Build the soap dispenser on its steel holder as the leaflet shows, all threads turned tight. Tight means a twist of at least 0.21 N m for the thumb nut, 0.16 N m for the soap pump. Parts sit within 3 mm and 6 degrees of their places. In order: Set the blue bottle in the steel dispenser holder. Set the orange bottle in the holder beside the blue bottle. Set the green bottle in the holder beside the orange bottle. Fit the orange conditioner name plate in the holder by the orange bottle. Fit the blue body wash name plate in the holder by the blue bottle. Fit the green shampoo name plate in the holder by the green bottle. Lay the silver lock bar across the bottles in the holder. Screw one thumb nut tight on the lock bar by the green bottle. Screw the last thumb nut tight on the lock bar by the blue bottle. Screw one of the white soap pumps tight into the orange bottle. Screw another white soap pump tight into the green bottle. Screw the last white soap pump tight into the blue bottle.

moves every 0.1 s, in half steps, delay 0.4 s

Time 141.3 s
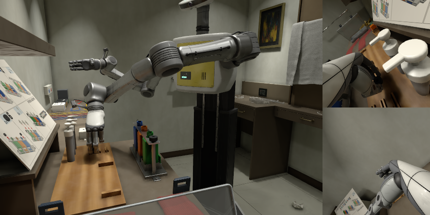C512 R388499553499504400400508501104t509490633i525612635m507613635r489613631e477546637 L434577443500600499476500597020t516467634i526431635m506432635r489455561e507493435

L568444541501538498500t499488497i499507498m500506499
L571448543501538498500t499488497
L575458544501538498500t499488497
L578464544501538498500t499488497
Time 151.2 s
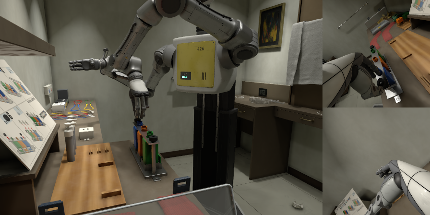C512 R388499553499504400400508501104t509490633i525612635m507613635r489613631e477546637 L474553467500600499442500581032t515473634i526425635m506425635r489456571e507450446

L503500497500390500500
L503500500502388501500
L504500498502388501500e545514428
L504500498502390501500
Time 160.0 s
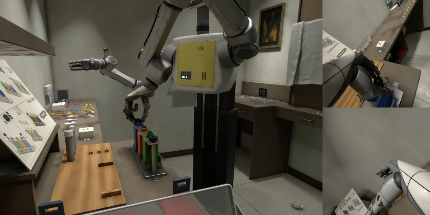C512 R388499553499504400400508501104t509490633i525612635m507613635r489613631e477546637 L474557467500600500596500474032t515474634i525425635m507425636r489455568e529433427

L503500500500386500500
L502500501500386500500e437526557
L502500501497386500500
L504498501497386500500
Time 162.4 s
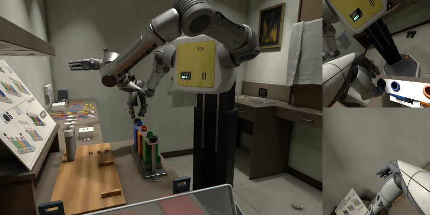C512 R388499553499504400400508501104t509490633i525612635m507613635r489613631e477546637 L474554467501600499461500408032t515474634i526425635m507425636r489456571e528465411

L503498503500386503500
L505496504500386503500
L503496503500386503500e476406563
L503498503499386504500
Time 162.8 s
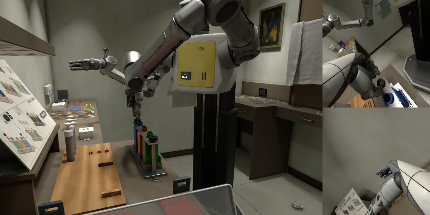C512 R389499552499504400400508501104t509490633i525612635m507613635r489613631e477546637 L474554467502600500540499408032t515474634i526425635m507425636r489456571e541457404

L504500498497386503500
L504498498496386502500e437458588
L505498497496386502500e442496561
L508498499496386499500e443520546
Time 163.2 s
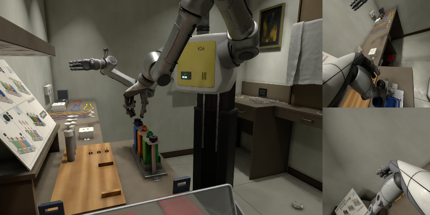C512 R388499553499504400400508501104t509490633i525612635m507613635r489613631e477546637 L473553468501600502594500466032t515474634i526425635m507425636r489456571e538439415

L510502498496394499500e442528545
L507512501496432499500e454538524
L502522501e471540507
L503522500497496500500e483530499
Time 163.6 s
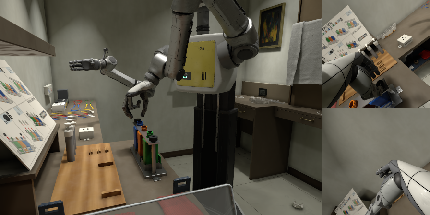C512 R388499553499504400400508501104t509490633i525612635m507613635r489613631e477546637 L473553467500600502589499546032t515474634i526425635m507425636r489456571e527437427

L504514498
hold
hold
L502498501
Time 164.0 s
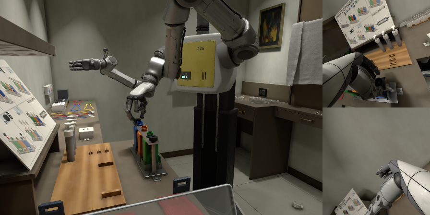C512 R388499552499504400400508501104t509490633i525612635m507613635r489613631e477546637 L473557467500600501571499571032t515474634i526425635m507425636r489456571e520443429

hold
Lt500499500m500502499
L503500503t501496500i500504500m500506499
Lm500505500
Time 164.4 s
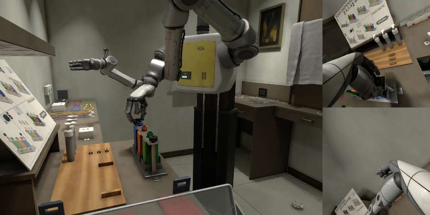C512 R388499553499504400400508501104t509490633i525612635m507613635r489613631e477546637 L474558467500600500571500570032t515474634i526425635m507425636r489456571e520444429

L503498503t501497500i500504500m500504500
L504498501500508500500t500497500i500504500m500499500
L503498500500544500500i500504500
L503498500500584500500t500497500i500504500e552508434
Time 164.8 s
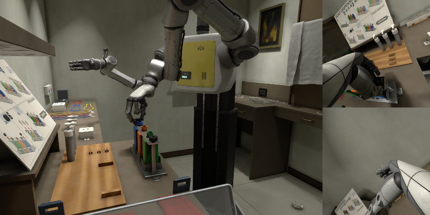C512 R388499552499504400400508501104t509490633i525612635m507613635r489613631e477546637 L473558467500600500571500570027t515471634i526427635m507429635r489456571e520444429

L504498498502606501500t500494499m500504499e570508423
L505500497502612501500t502476492i498510497m500512496r500500497
L505500497502614501500t505461483i497517493m499519492
L504498495502614501500t505461481m499518491r500500497e559520445
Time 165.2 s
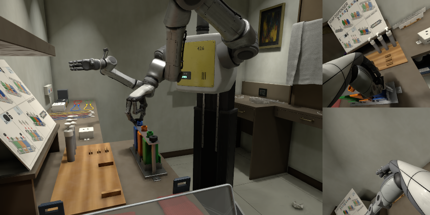C512 R388499553499504400400508501104t509490633i525612635m507613635r489613631e477546637 L473558468501600500584500555023t515469634i526432635m507429635r489456571e521445427

L502498494502612501500t504462483i498516493m499518492r500500497
L499498494500612500500t504465485i498514495m499517493r500500497
L497498495500612500500t503468487i498513496m499516494r500500497
L497498495503612500500t502472489i498510496m500513495r500499497
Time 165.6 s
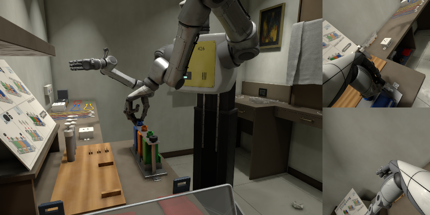C512 R389499552499504400400508501104t509490633i525612635m507613635r489613631e477546637 L474558468500600500595500469016t516466634i525436634m506432634r489456568e538448410

L497498495503612500500t502477492i498508497m500511496r500499497
L495500496500612500500t501481494i499506498m500509497r500499497
L496500499500612500500t501484495i499505498m500508497r500499497
L494498501500612500500t500486496i499505498m500507497
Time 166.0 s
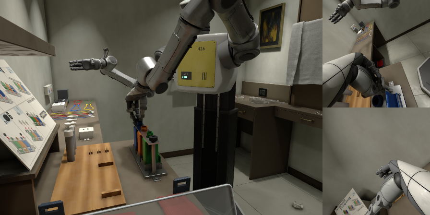C512 R389499552499504400400508501104t509490633i525612635m507613635r489613631e476546637 L475558467500600499553499415016t516467634i526436635m506432635r489456565e540452407

L494500501500612500500t500486496r500499499
L495500503498612499500t501482495i498507498m499509497
L496498505498614499500t501478493i498509497m499512496
L498498506498614499500t502476491i498511496m499514494r500499500e435500587
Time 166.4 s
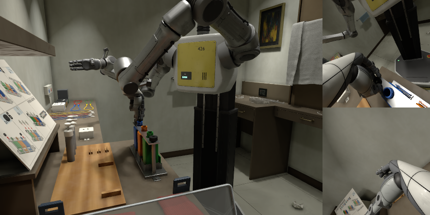C512 R389499552499504400400508501104t509490633i525612635m507613635r489613631e477546637 L475558466500600500467500406018t516467634i526435635m507431635r489455561e527460414

L498500506500612500500t501476491
L498500509499612502500t501477492m500513495
L501498508499612502500t501477492m500513495e463478576
L501498508497614500500t501477492
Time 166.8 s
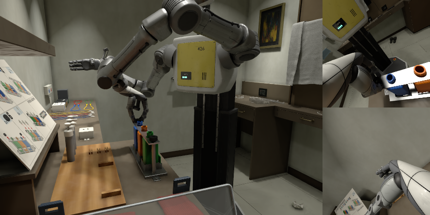C512 R388499552499504400400508501104t509490633i525612635m507613635r489613631e477546637 L474558466500600501409500458017t516466634i525434635m506431635r489454560e513463428

L502498510498614499500t501478492i498510497
L504500508498612499500t501478492
L505500507500612500500t501479493m500513495e501472521
L505498507500606500500t500480493i498509497m500512495e505474509
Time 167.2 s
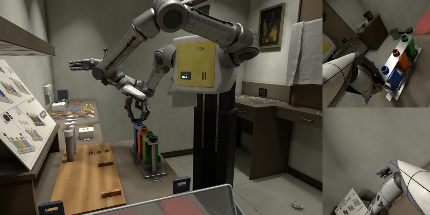C512 R388499552499504400400508501104t509490633i525612635m507613635r489613631e477546637 L473558466500600500406500535017t516466634i526435635m507431635r489453560e507457442

L506498505500568500500t500480493
L505500504500528500500t500481494m500511496
Lt500481494
Lt500482494
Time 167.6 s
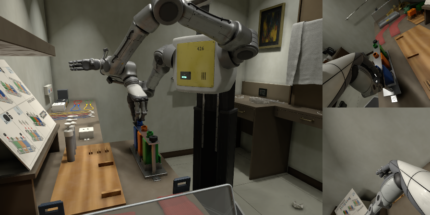C512 R388499553499504400400508501104t509490633i525612635m507613635r489613631e477546637 L473558467500600500451500587017t516466634i526434635m507431635r489453560e506452447

L506502502502506501500t500478492i498512496m501512494
L506502502502522501500t502469487i498516494m501517492
L506500502502538501500t502468486i497517493
L506502502504548501500t502467485i497517493
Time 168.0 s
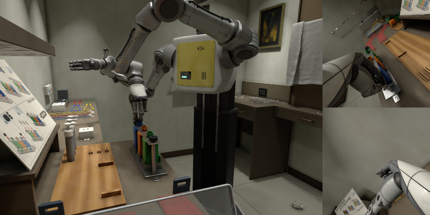C512 R388499553499504400400508501104t509490633i525612635m507613635r489613631e477545637 L473558467501600499468501595017t516466634i525433635m505431635r489453560e507449448

L506502499504550501500t502468486
L506502499504548501500t501469487i497516494
L507502501504548501500t501470487i497514494m499516492
L507502501506548499500t501472489i498513495m499515493
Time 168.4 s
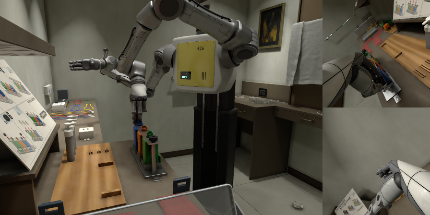C512 R388499553499504400400508501104t509490633i525612635m507613635r489613631e477545637 L473558467501600498484502599017t516466634i526434635m506432635r489453560e507448449

L507500501504544501500t500473489m499515493
L508500499504528501500t500474489
L506500499502512501500t500474490i498512496
L506500499t500473490
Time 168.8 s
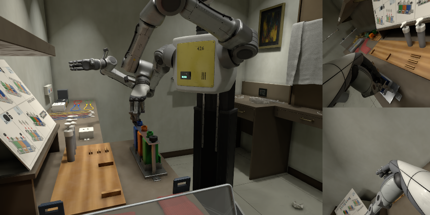C512 R388499553499504400400508501104t509490633i525612635m507613635r489613631e477545637 L473558467500600498517502599017t516466634i525434635m507431635r489453560e509444448

L506498499500502500500t501470488i497513495m499516492
Lt501470488
Lt501471488
L507500498500504500500t501470488m500517493
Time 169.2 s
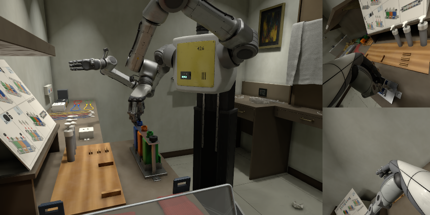C512 R388499553499504400400508501104t509490633i525612635m507613635r489613631e477545637 L473558467500600500532500595017t516466634i526435635m507431635r489453560e511442446

L507500498500518500500t501469487i497514495m500517492
L507498498500534500500t501468486
L507498498500544500500t501468486e514482493
L507500498500548500500t501469487
L507498498500548500500t501469487
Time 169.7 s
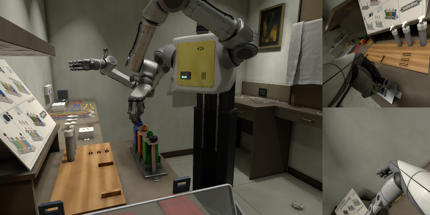C512 R388499553499504400400508501104t509490633i525612635m507613635r489613631e477545637 L473558467500600500535500594016t516466634i526435635m506432635r489453560e511441446

L507498498500546500500t500469487m501518492
L507498495500546500500t500469487
L507498495500546500500t500470487
L507500495500532500500t500470487i498512495m500518492
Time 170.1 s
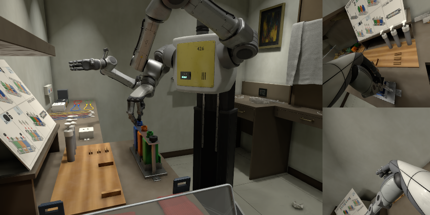C512 R388499553499504400400508501104t509490633i525612635m507613635r489613631e477546637 L473558468500600500557500582016t516466633i525435635m505431635r489453560e513439445

Lt500470488m500517492
Lt499471488
Lt499471488m500518492
L505498494500506500500t499470488
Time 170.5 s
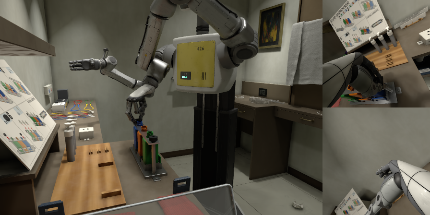C512 R388499553499504400400508501104t509490633i525612635m507613635r489613631e477545637 L473558468500600500580500560016t516466634i525436635m506431635r489453560e517437441

L505498494500522500500t499470488
L505498494500540500500t499470487e516488487
L505498494500550500500t499470488
L505498494500550500500t499469487m501519491
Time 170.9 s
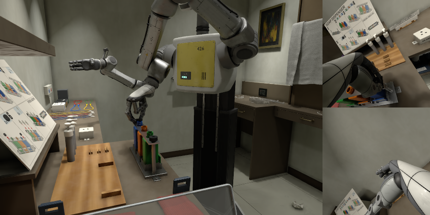C512 R388499553499504400400508501104t509490633i525612635m507613635r489613631e477545637 L473558468500600500583500556016t516466633i525436634m506431635r489453560e518436440

L503500497500534500500t499467486i498514495
Lt499468487m501517492
L502498501t499468486
Lt498468486
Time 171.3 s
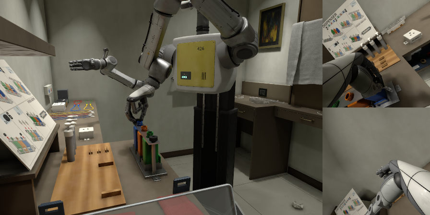C512 R389499553499504400400508501104t509490633i525612635m507613635r489613631e477545637 L474558468500600500593500538017t516466634i525435634m505431635r489453560e520435437

L502500501502506501500t498469487m500516492
L502500501502518501500t498469487
L503498500500532500500t498469487
L503498500500542500500t498469488i498514495
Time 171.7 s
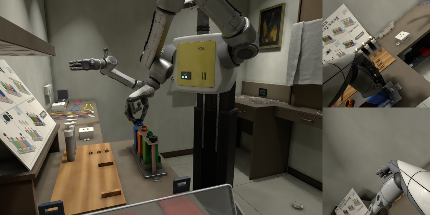C512 R389499552499504400400508501104t509490633i525612635m507613635r489613631e477546637 L474558467500600500597500524017t516466634i526434635m506432634r489453560e522434435

L502500501500542500500t498469487
L503500500500526500500t498469487
Lt498469488
L501498498500504500500t497470488m500515493
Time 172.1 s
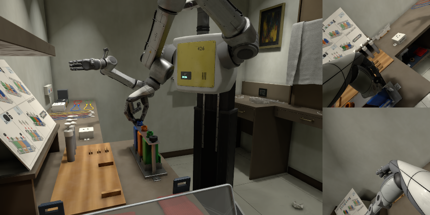C512 R389499552499504400400508501104t509490633i525612635m507613635r489613631e477546637 L474558467500600500599500514017t516467634i525434635m506432634r489453560e523434433

Lt497470488
Lt497470488
Lt497477492i498510497m500512495
Lt499492498i499503499m500504499
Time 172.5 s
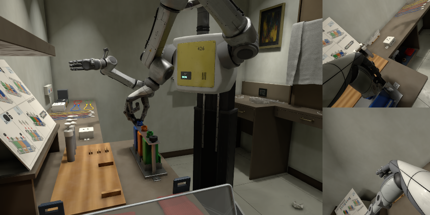C512 R388499553499504400400508501104t509490633i525612635m507613635r489613631e477546637 L474558468500600500600500495017t516467634i526435635m506432634r489453560e525433431

Lt500501500i500499500m500499500
hold
Li500499500
Lt500500499m500499500
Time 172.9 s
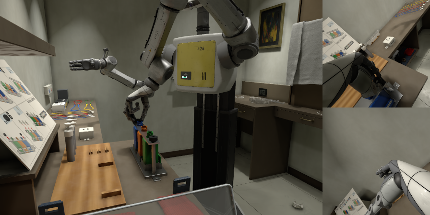C512 R388499553499504400400508501104t509490633i525612635m507613635r489613631e477546637 L474558468500600500600500495017t516467634i526435635m506432634r489453560e525433431

Lt500502500i500497500m500497500
Lt499505500i500493500m500494500r500501503
Lr500501506
Lm501498500r500501506
Lt500500501r500501505
Lt500499500r500502504
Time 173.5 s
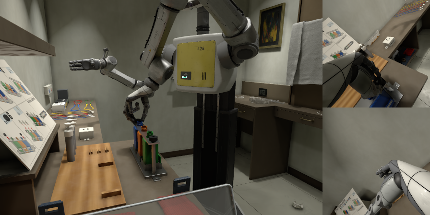C512 R388499553499504400400508501104t509490633i525612635m507613635r489613631e477546637 L474558467500600500600500494025t515471634i526431635m506429635r489453561e526433431

Lt500499500r500502504
Lm500500501
hold
L503496500t500502500i500497500m500498500
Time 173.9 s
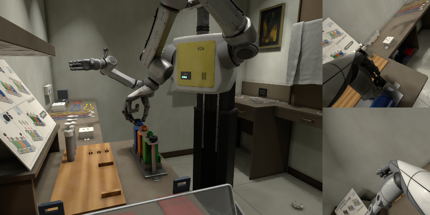C512 R388499553499504400400508501104t509490633i525612635m507613635r489613631e477546637 L474558467500600500600500494033t514474634i526426635m507425635r489455567e526433431

L503478500t499506500i500494500m500494500
L503460500500492500500e511460527
L502466501500456500500e495468540
L502484501500418500500e471492551
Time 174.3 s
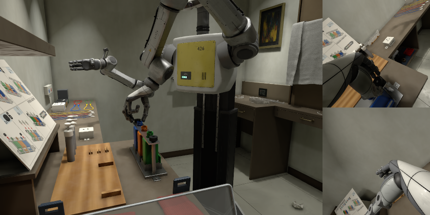C512 R388499553499504400400508501104t509490633i525612635m507613635r489613631e477546637 L474558467500600500600500494032t515473634i526426635m507425636r489457571e526433431

L503498503500396500500e453510560
L503500500500390500500
L503500500499390502500e452520561
L503500500498392499500
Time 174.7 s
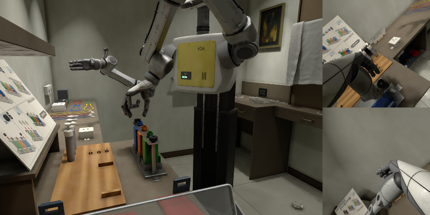C512 R389499553499504400400508501104t509490633i525612635m507613635r489613631e477546637 L474553467500600500599500514043t514479634i526420635m507419635r489457571e527428436

L503500503498392499500e459552515
L503500503500390500500
L504500498500390500500
L503500500501392498500
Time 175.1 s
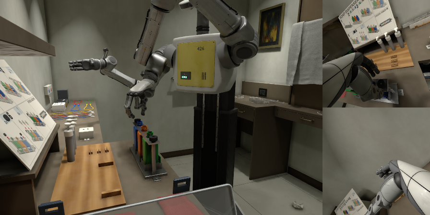C512 R388499552499504400400508501104t509490633i525612635m507613635r489613631e477546637 L474553467499600500561500579043t514479634i526420635m507419635r489457571e518430447

L503500503501392498500
L504500501500392500500
L503500500500392500500
L503500500501392498500
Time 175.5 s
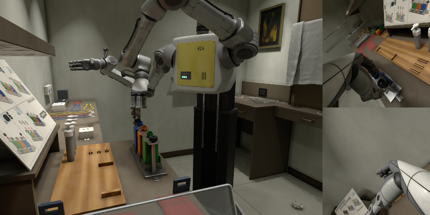C512 R388499552499504400400508501104t509490633i525612635m507613635r489613631e477545637 L474552467499600500478500598043t514479634i526420635m507419635r489457571e510442449

L503500500501392498500
L503500500500392500500e510536456
L504500498500392500500
L504500498502392501500
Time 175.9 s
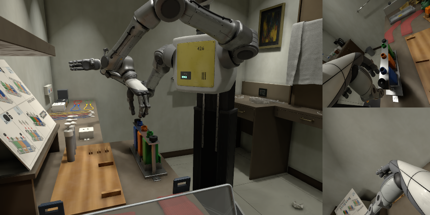C512 R388499553499504400400508501104t509490633i525612635m507613635r489613631e477545637 L474552468500600500422500562043t514479634i526420635m507419635r489457571e508450446

L503500497502392501500
L504500498502390501500
L504500498502390501500e555502428
L504498498502390501500
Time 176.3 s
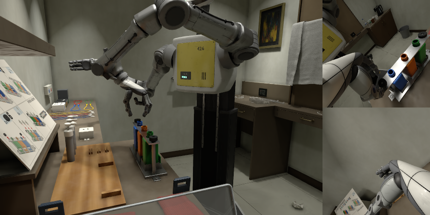C512 R388499553499504400400508501104t509490633i525612635m507613635r489613631e477546637 L474553468501600499401501490043t514479634i526420635m507419635r489457571e509457437

L503498500502392501500
L504498501500392503500
L506498499500392503500
L504498498500392503500
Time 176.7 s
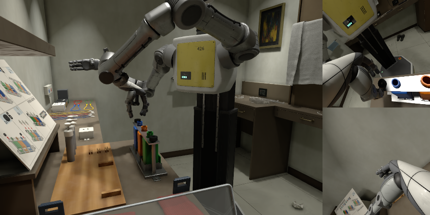C512 R388499552499504400400508501104t509490633i525612635m507613635r489613631e477546637 L474553467501600499444500417043t514479634i526420635m507419635r489457571e522459419

L503498500502390504500
L504498501500392503500
L504498501500392503500
L503496503500392503500
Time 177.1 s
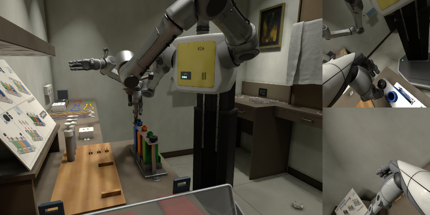C512 R389499552499504400400508501104t509490633i525612635m507613635r489613631e477546637 L474553467501600499509499400043t514479634i526420635m507419635r489457571e533455410

L504498501499390504500e484460531
L504498501497392503500
L506498499497392500500
L504494501497398500500e441472571
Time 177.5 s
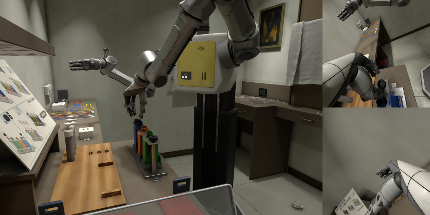C512 R389499553499504400400508501104t509490633i525612635m507613635r489613631e477546637 L473553467501600501582500443043t514479634i526420635m507419635r489457571e541444409

L499472502497428503500
L486446501498462506500
L462430499499478507500e499440554
L439432498499478507500e490442565
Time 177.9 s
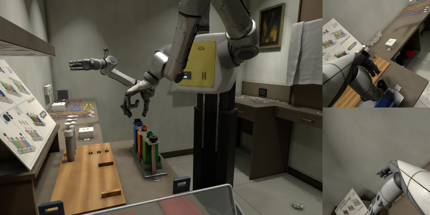C512 R388499552499504400400508501104t509490633i525612635m507613635r489613631e477546637 L473553467501600502599499516043t514479634i526420635m507419635r489457571e533438419

L416442501499476507500
L405456502499474507500
L398468501499474510500
L398478501499476510500e452508561
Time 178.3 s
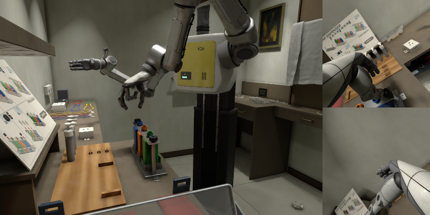C512 R389499552499504400400508501104t509490633i525612635m507613635r489613631e477546637 L465541467496600502592503539043t514479634i526420635m507419635r489457571e532427430

L398486498499476510500e445520563
L396496500498476512500e442540551
L396508500497474510500e438562537
L399520499497474510500e436590517
